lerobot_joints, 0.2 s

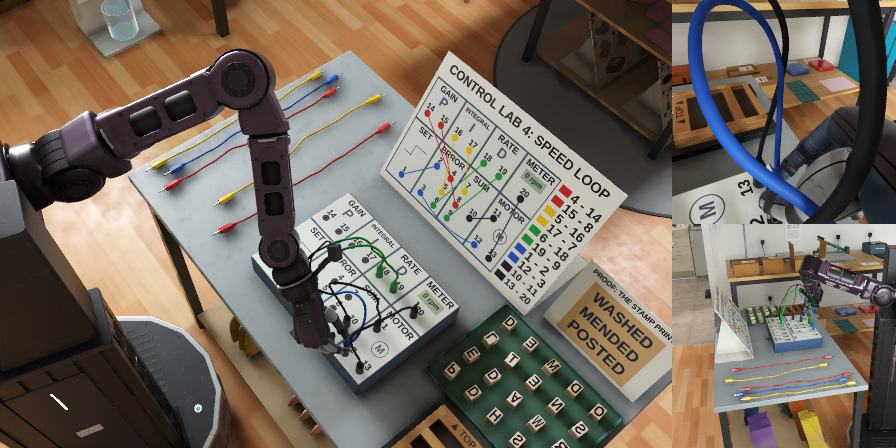R joints 5 114 -146 116 -4 -19 -60, -294 -484 103, -29 -52 -80, -88 48 0, 2, tips 14 30 104, 13 51 106, 6 37 55, -8 35 49, -18 34 44. Torso joints 582. Base. Camera -690 -292 1170, 49 -21 -85, -39 -92 1
{"j1.pos": 4.6, "j2.pos": 113.7, "j3.pos": -145.6, "j4.pos": 115.8, "j5.pos": -4.4, "j6.pos": -19.4, "j7.pos": -60.2, "grip.pos": 2, "thumb_x.pos": 14.1, "thumb_y.pos": 30.1, "thumb_z.pos": 103.9, "index_x.pos": 12.9, "index_y.pos": 51.0, "index_z.pos": 106.0, "middle_x.pos": 5.6, "middle_y.pos": 37.3, "middle_z.pos": 55.1, "ring_x.pos": -8.5, "ring_y.pos": 35.0, "ring_z.pos": 48.6, "little_x.pos": -17.9, "little_y.pos": 34.4, "little_z.pos": 43.9, "t1.pos": 581.7, "forward.pos": 0.0, "left.pos": 0.0, "turn_left.pos": 0.0}

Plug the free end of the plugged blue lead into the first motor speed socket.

{"j1.pos": 3.0, "j2.pos": 113.4, "j3.pos": -144.0, "j4.pos": 115.1, "j5.pos": -2.9, "j6.pos": -16.8, "j7.pos": -59.7, "grip.pos": 0, "thumb_x.pos": 15.0, "thumb_y.pos": 36.3, "thumb_z.pos": 102.0, "index_x.pos": 13.9, "index_y.pos": 44.1, "index_z.pos": 104.0, "middle_x.pos": 5.6, "middle_y.pos": 37.3, "middle_z.pos": 55.2, "ring_x.pos": -9.0, "ring_y.pos": 35.6, "ring_z.pos": 47.8, "little_x.pos": -17.6, "little_y.pos": 34.5, "little_z.pos": 44.0, "t1.pos": 581.7, "forward.pos": 0.0, "left.pos": 0.0, "turn_left.pos": 0.0}
